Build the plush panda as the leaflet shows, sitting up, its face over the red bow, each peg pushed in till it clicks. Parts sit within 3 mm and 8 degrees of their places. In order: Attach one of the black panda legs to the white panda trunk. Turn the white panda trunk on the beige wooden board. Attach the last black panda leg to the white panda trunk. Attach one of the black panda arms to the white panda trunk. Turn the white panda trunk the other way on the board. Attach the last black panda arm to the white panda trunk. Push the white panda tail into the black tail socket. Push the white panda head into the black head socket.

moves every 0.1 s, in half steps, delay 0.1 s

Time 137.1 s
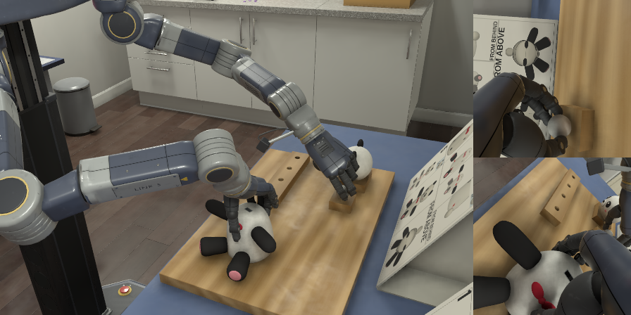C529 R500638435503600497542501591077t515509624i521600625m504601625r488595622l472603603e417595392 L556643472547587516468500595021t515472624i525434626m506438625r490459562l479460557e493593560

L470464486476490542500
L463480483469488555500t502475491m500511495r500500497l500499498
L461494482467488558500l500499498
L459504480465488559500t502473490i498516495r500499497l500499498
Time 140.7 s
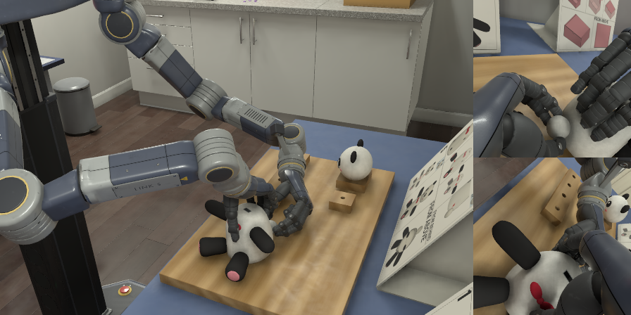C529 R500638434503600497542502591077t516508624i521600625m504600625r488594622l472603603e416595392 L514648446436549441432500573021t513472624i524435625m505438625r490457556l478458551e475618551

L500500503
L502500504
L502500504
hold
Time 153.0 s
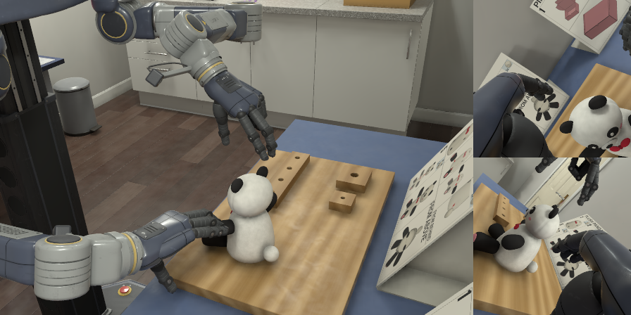C529 R478626398541585532555449566096t515488623i521605624m504607626r487607622l472605602e376609391 L504598450523597492436521574096t515513623i524394624m506394626r491461564l479460559e502567553

L524482598465510492500r500499501e446556664
L516484572474506494500
L509492540484504497500i500499500r500500501
L503498515
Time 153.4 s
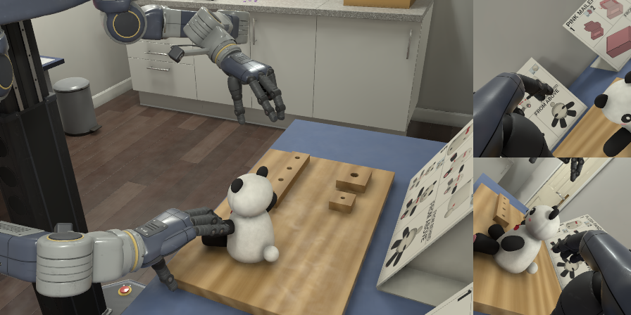C529 R478625399541585532555449566096t515488623i521605624m504607626r487607622l472605602e376609391 L509594468527591468443542571096t515513623i523395625m506394626r490460565l479461559e491577580

hold
hold
hold
hold
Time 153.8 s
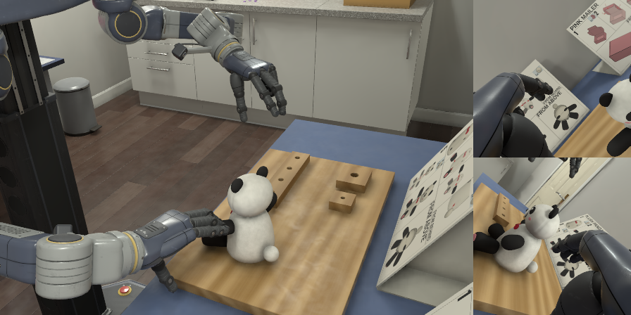C529 R478626398541585532555449566096t515488623i521605624m504607626r487607622l472605602e376609391 L509594469526591467443542571096t515513623i524394624m506394626r490460566l479461559e490577581

hold
hold
hold
hold
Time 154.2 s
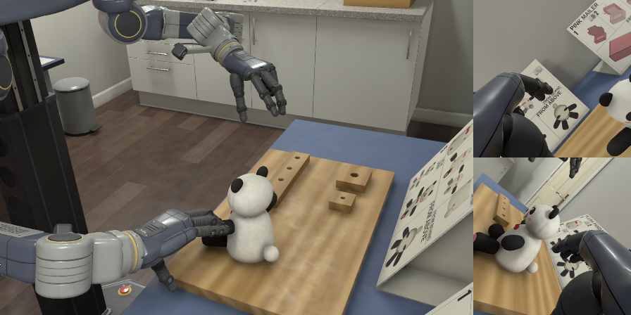C529 R478626398541585532555449566096t515488623i521605624m504607626r487607622l472605602e376609391 L509594469526591467443542571096t515513623i524394624m506394626r490460566l479461559e490577581

hold
hold
hold
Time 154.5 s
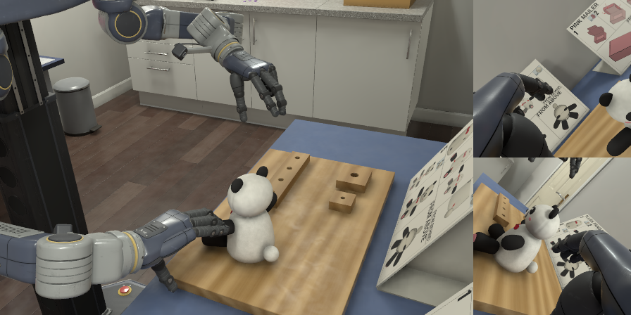C529 R478626398541585532555449566096t515488623i521605624m504607626r487607622l472605602e376609391 L509594469526591467443542571096t515513623i524394624m506394626r490460566l479461559e490577581

hold
hold
hold
hold
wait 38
done
